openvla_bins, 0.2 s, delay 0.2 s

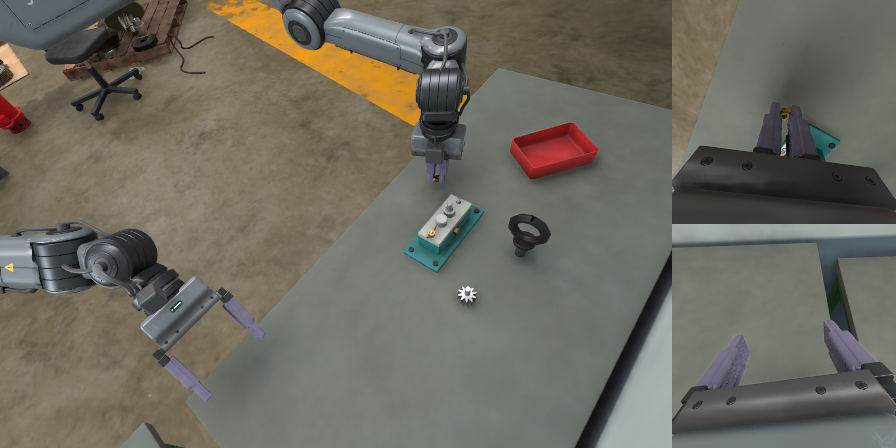R -150 194 530, 70 71 9, -60 64 -48, 94. L 217 -105 791, 20 58 79, 92 16 -35, 12. Base. Camera 1456, -20 -58 -79

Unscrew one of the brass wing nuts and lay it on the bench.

128 128 128 128 128 128 255 129 131 133 128 129 129 22 128 128 128
